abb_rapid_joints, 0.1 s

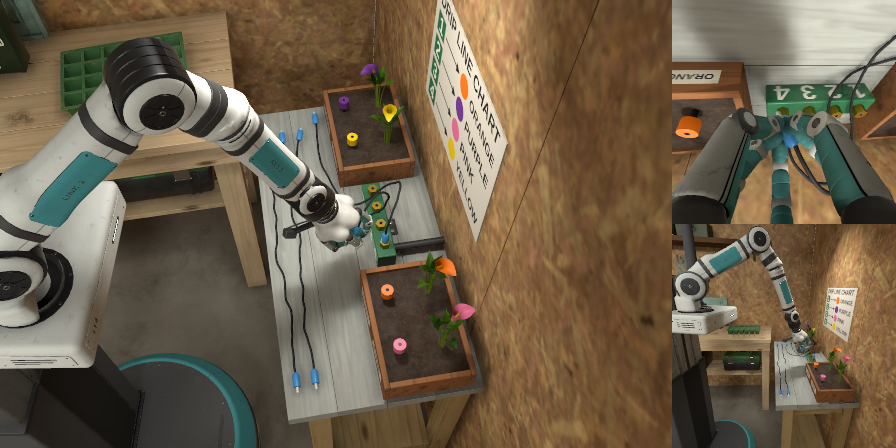R joints -26 48 109 -15 -1 -7, 590 263 140, 37 19 -91, 60 70 39, 15, tips 0 -11 145, 9 -2 145, 13 11 146, -14 11 146, -9 -2 144. Torso joints 871. Base. Camera 573 -483 1342, -1 54 -84, 100 0 -2
MoveAbsJ [-26.1,47.9,108.7,-14.8,-1.4,-6.8], vmax, fine, tool0;
g_MoveTo 14.7;
Set_thumb [0.0,-11.1,144.8];
Set_index [9.4,-2.3,144.8];
Set_middle [13.5,11.1,145.8];
Set_ring [-13.7,10.9,145.5];
Set_little [-9.2,-2.2,144.0];
Set_torso [870.7];
Set_base [0.0,0.0,0.0];

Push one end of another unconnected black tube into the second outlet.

MoveAbsJ [-29.4,50.1,107.9,-2.9,-10.4,-10.3], vmax, fine, tool0;
g_MoveTo 0.0;
Set_thumb [0.0,-8.5,143.5];
Set_index [5.0,-2.2,142.5];
Set_middle [5.7,7.7,142.2];
Set_ring [-5.6,8.6,142.4];
Set_little [-6.0,-2.2,142.5];
Set_base [0.0,-0.1,0.0];
